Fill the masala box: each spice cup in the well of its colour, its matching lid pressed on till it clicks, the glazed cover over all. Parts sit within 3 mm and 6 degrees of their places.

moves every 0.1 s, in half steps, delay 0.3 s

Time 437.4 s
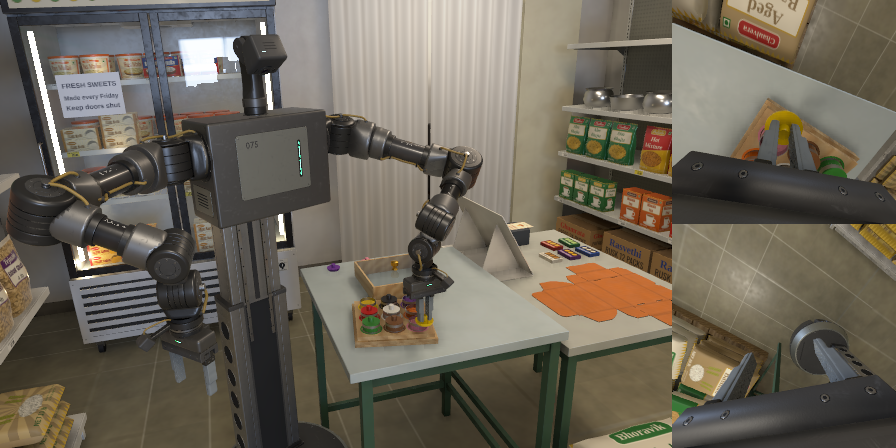C518 R419654464500600500415500552080e367554458 L547675557500600500407500464015e583579595

L397490467e437496397
L395492469e429490396
L397492469e421492403
L397492467e414494409
L395496469e404490412
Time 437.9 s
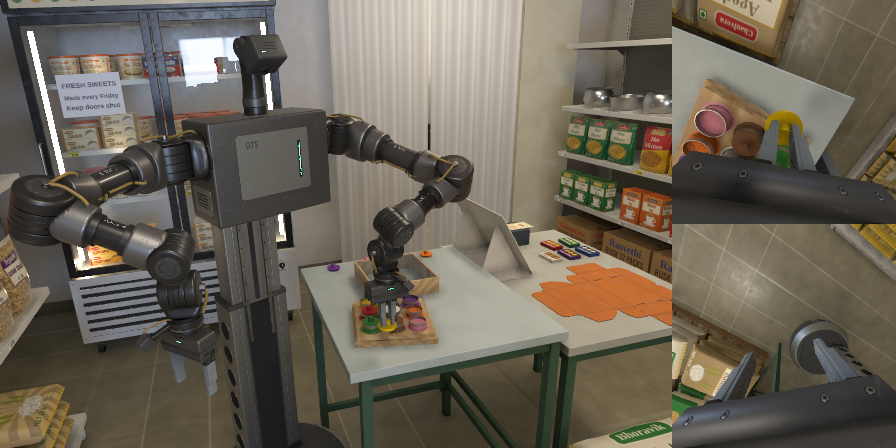C518 R419654464500600500415500552080e367554458 L520673549500600500407500464015e569578569

L399498471e403490422
L403498470
L424498477
L448500485
L475500492
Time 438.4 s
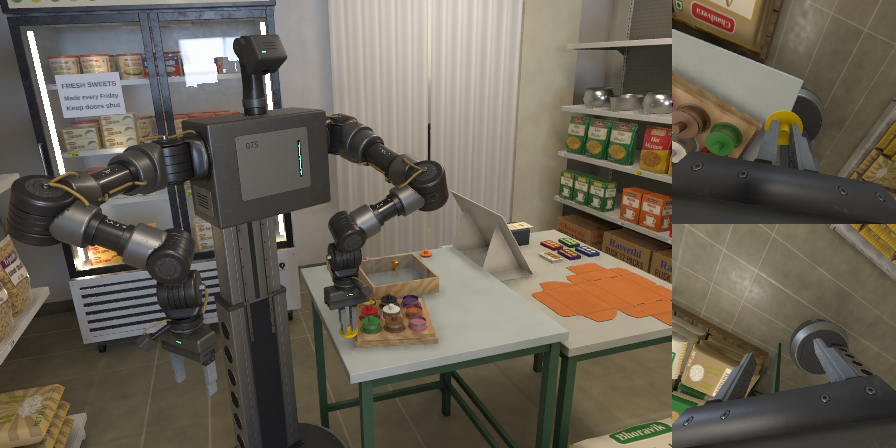C518 R419654464500600500415500552080e367554458 L493671541500600500407500464015e545577548

hold
hold
hold
hold
B500500502
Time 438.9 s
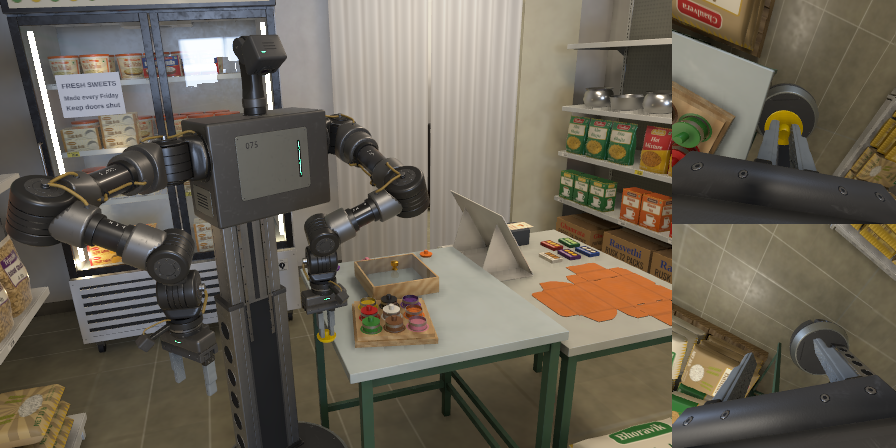C518 R419653464500600500415500552080e367554458 L484671538500600500407500464015e539578544

B500500509
B500500519
B500500530
R506498501 B500500540
L502500502 B500500548
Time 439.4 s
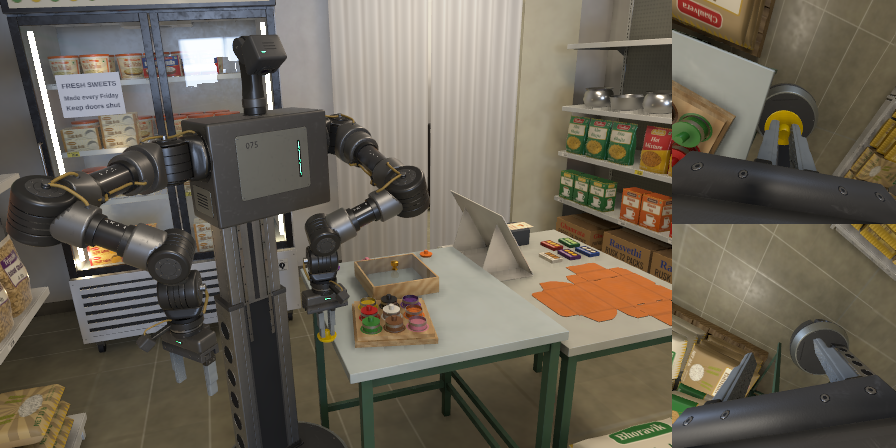C518 R421654464500600500414500551080e370554456 L485671539500600500407500462015e540578547

B500500557
B500500564
B500500569
R502500502 B500500573
B500500577
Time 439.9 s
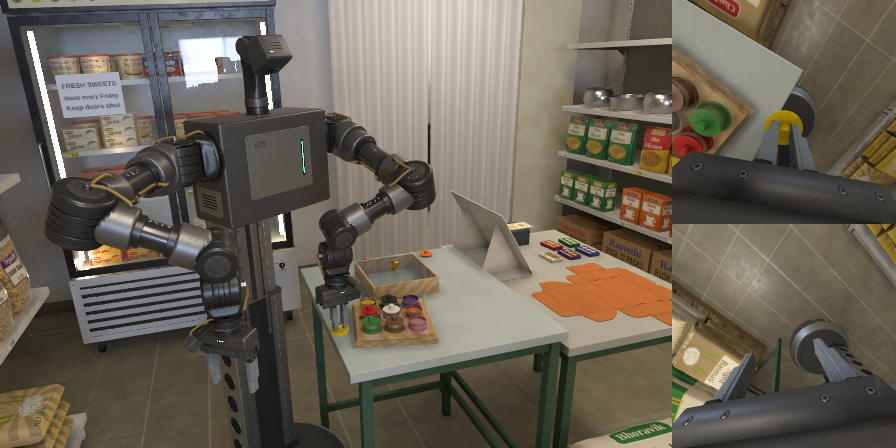C518 R446653464500600500406500535080e400554446 L495671549500600500416500446015e549578568

L500500502 B500500580
B500500581
B500500579
B500500577
B500500575
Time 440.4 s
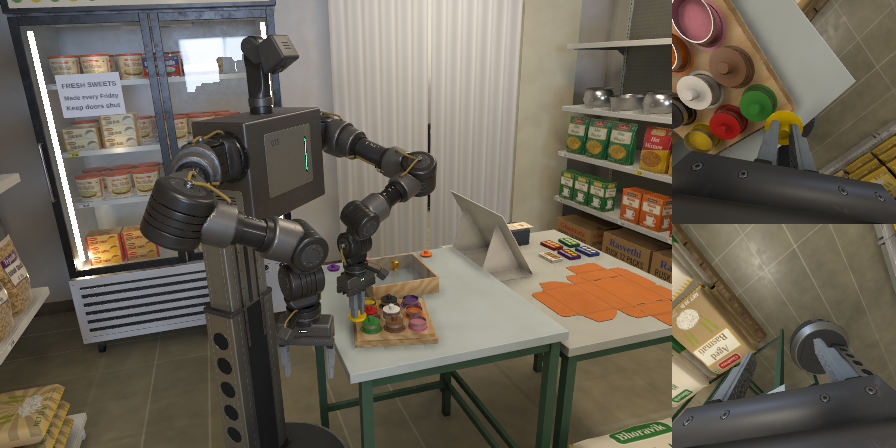C518 R485654472500600500400500507080e446554442 L508672568500600500434500425015e553578602

B500500570
B500500564
B500500557
B500500549
R498500498 B500500541
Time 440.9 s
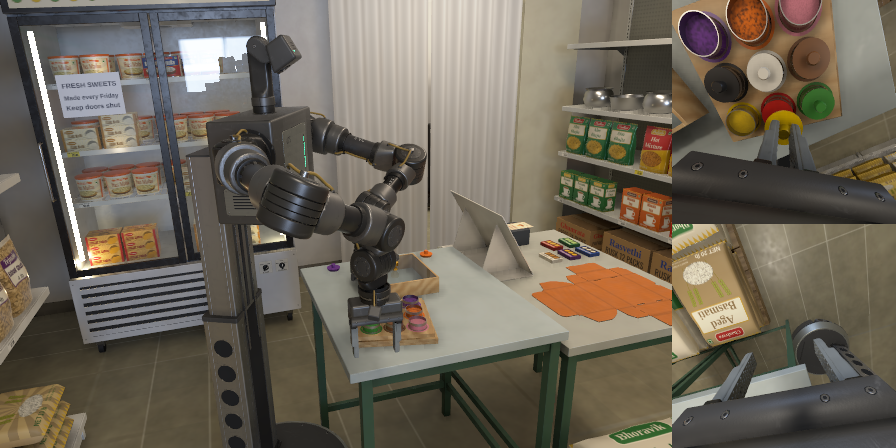C518 R519654491500600500402500479080e489554451 L514672589500600500458500409015e549578634

B500500531
R498500496 B500500520
B500500510
R498500496
R498500498
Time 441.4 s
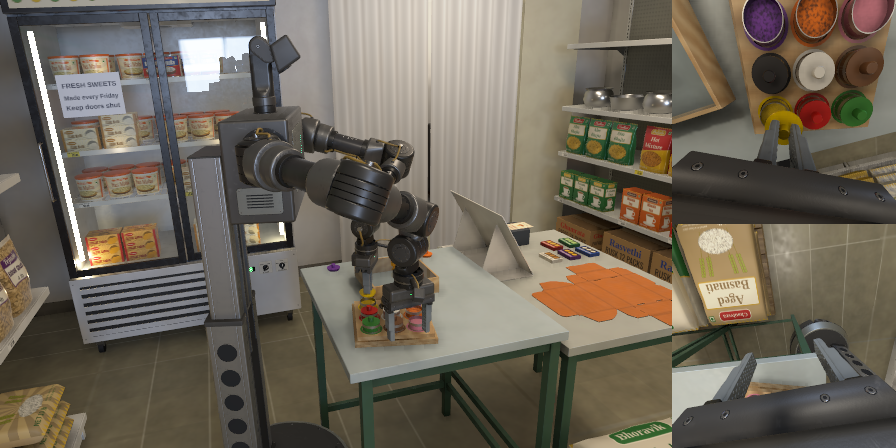C518 R535654506500600500407500464080e509554460 L515672602500600500472500404015e543578650

L500500498
hold
hold
L500500502
L499504508
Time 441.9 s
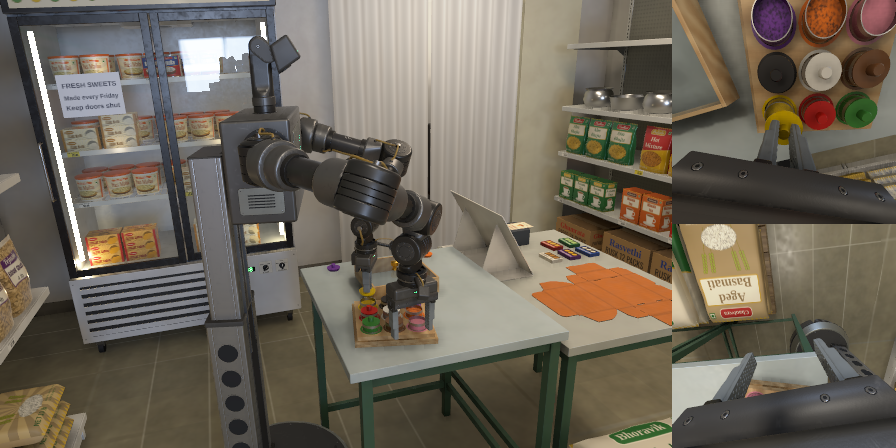C518 R536654506500600500407500463080e510554460 L515672602500600500473500404015e543578650

L497510516
L498514518
L499512514
L501508508
hold
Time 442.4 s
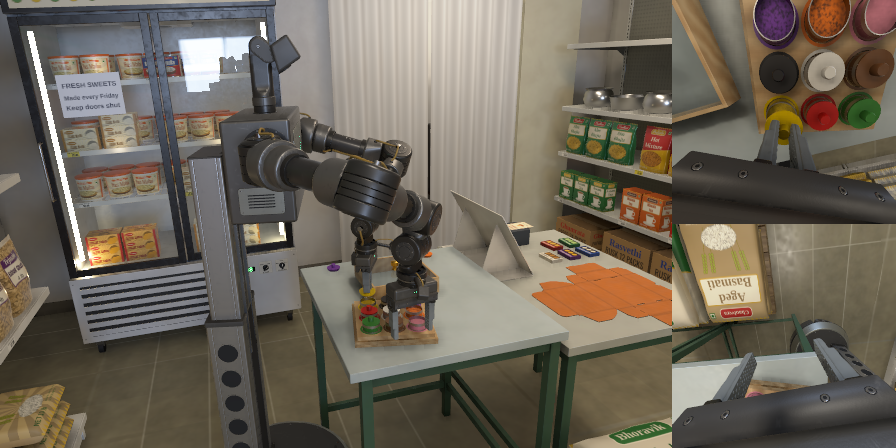C518 R535654506500600500407500463080e509554460 L515673604500600500473500404015e543579652

hold
hold
L502504496
L503508494
L502516496
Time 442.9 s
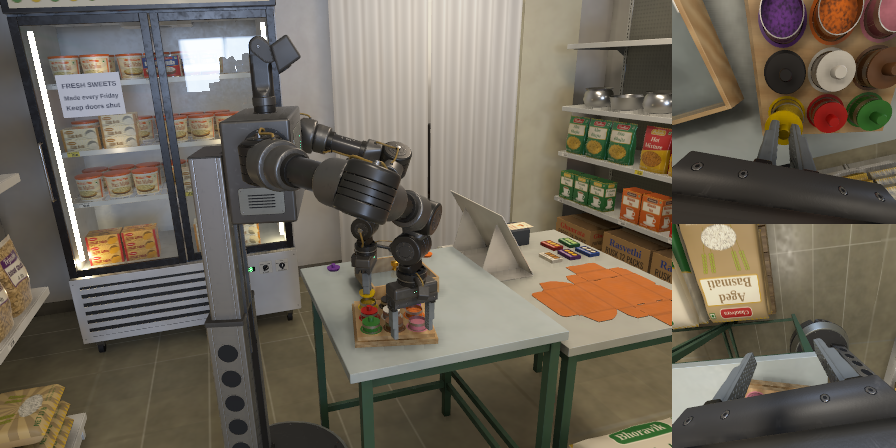C518 R536654506500600500407500463080e509554460 L515674606500600500473500404015e543580653

L502520498
L500524500
L500526500
L500530502
L498530502
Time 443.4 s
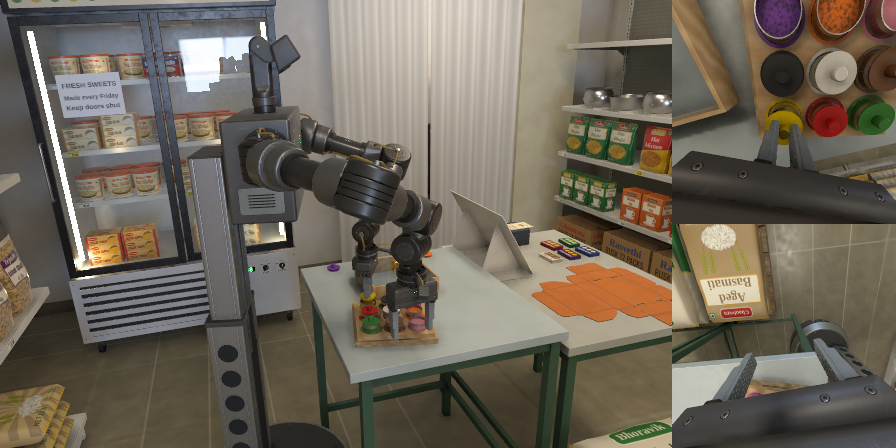C518 R536654506500600500407500463080e509554460 L515678605500600500473500404015e542583652

L500528502
hold
L500514502
L498500504
L498496502
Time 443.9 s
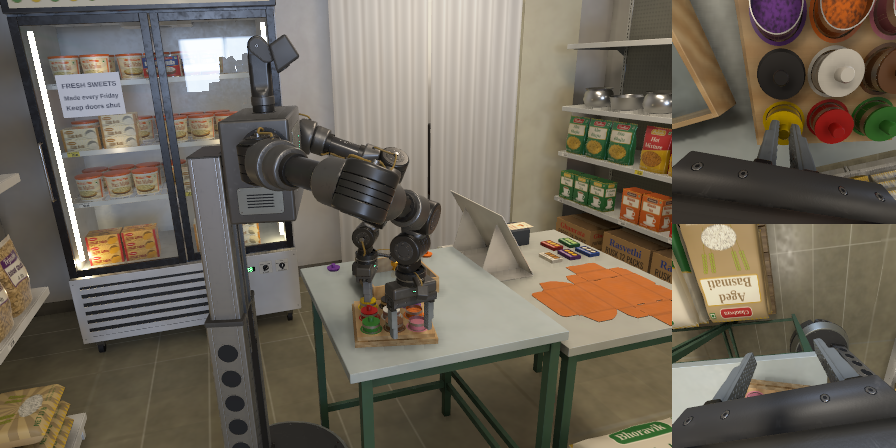C518 R535653506500600500407500463080e510554460 L515681604500600500473500404015e541585653

L498496502
hold
hold
hold
hold
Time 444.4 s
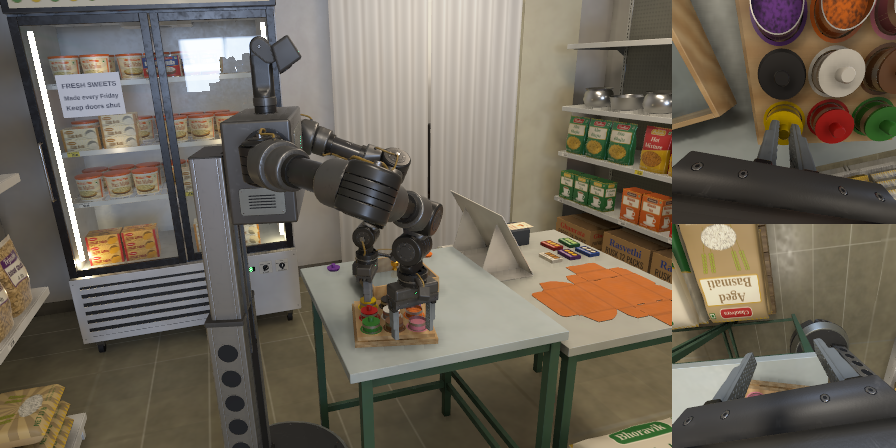C518 R536654506500600500407500463080e509554460 L515681605500600500473500404015e541585653

hold
hold
L498498502
L498498504
hold
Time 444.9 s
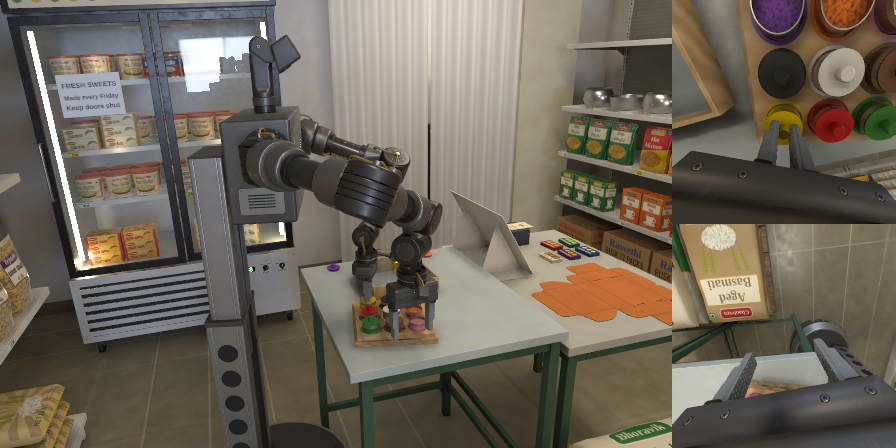C518 R536654506500600500407500463080e509554460 L515681605500600500473500404015e541585653

hold
L500504502
L500506502502500500513
hold
hold
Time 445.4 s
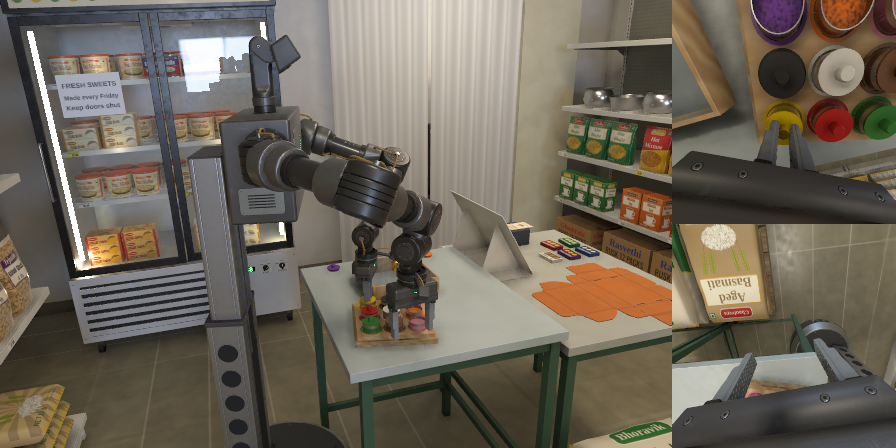C518 R536654506500600500407500463080e509554460 L515680605500600499473499404015e541585653

L500502502
L500498502
L500482504
L499464510
L491460535
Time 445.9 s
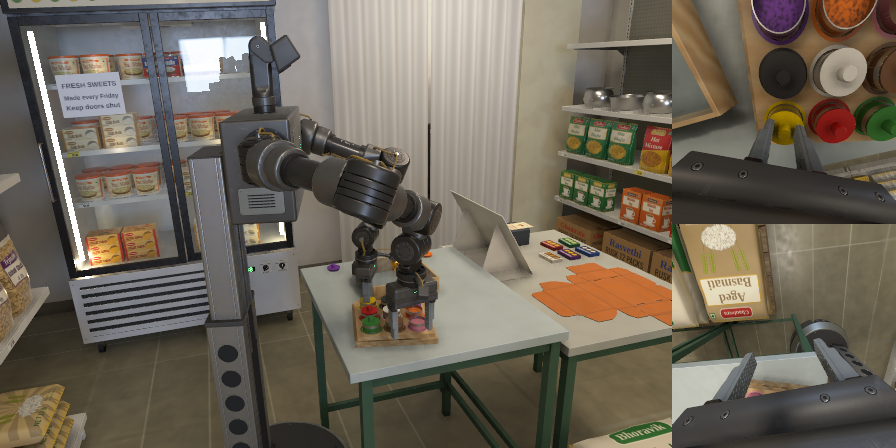C518 R536654506500600500407500463080e509554460 L515681605500600500473500404028e541585653

L484468566500500500504
L478480592e511482575
L478488608
L474494613
L470496613
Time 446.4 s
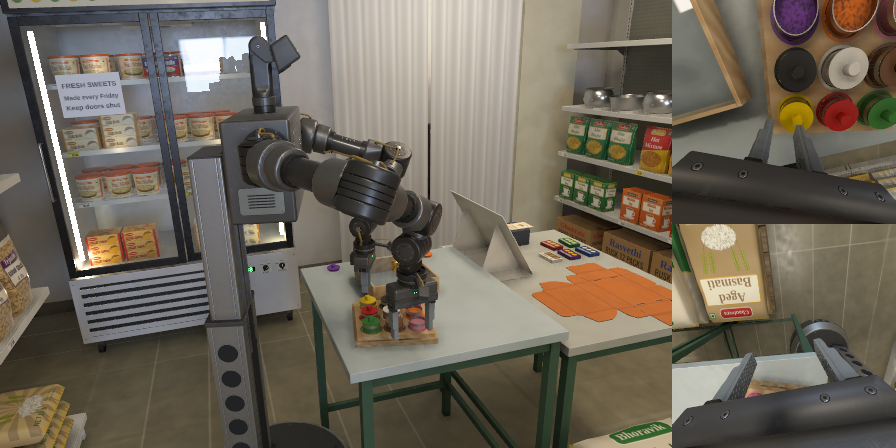C518 R535654506500600500407500463080e509554460 L513673614501600500473500404028e544580663

L468498611
L468502611
L468506611e463506622
L466506611e451502629
L464510610e430506639
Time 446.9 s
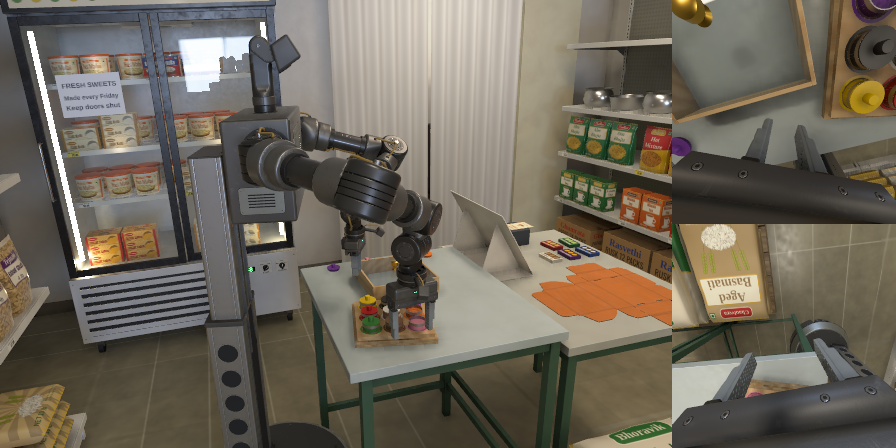C518 R536654506500600500407500463080e509554460 L506672643500600500473500404032e540580691

L464512610e397516656
L462516610e371510658
L459518608
L459520606
L461522604
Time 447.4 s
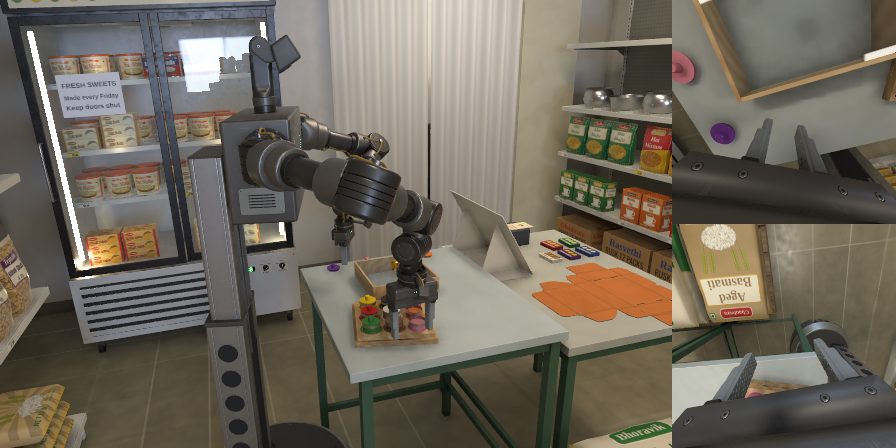C518 R536654506500600500407500463080e509554460 L497674671500600500473500404032e519582728

L468526587
L474528567
L483530540
L494526519
L500516504
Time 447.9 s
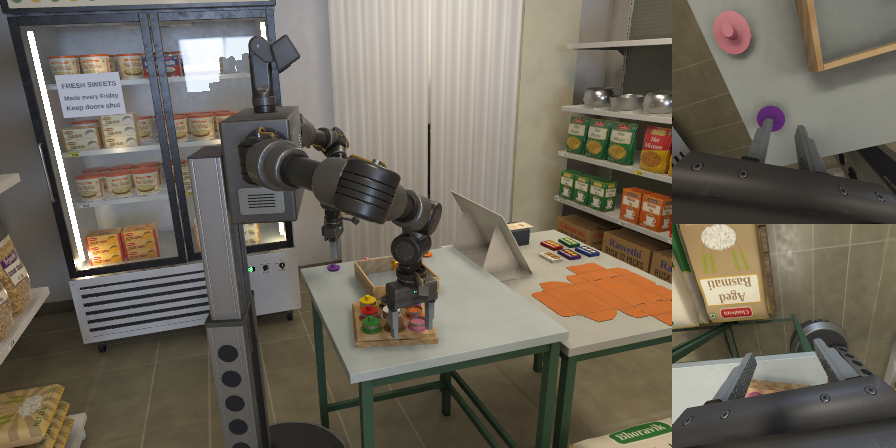C518 R535653506500600500407500463080e509554460 L488680697500600500474500404032e486577752

hold
hold
hold
hold
hold
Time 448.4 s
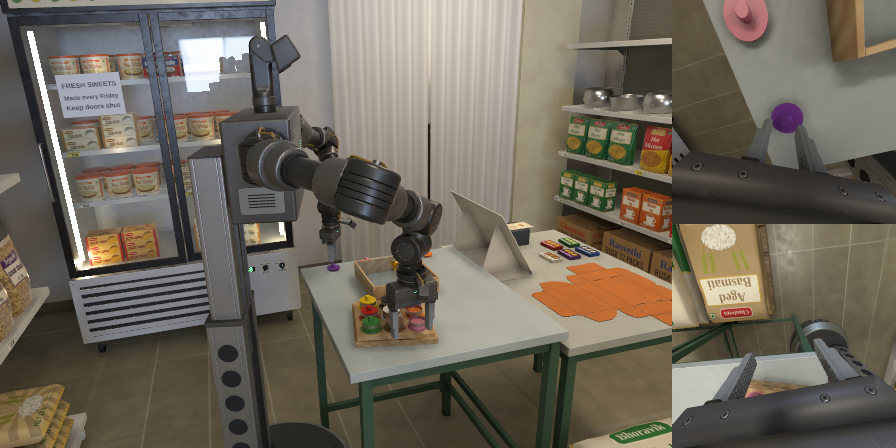C518 R536654506500600500407500463080e509554460 L486685701500600500474500404032e483577753

L502500498
L500500496
L500500498
hold
hold
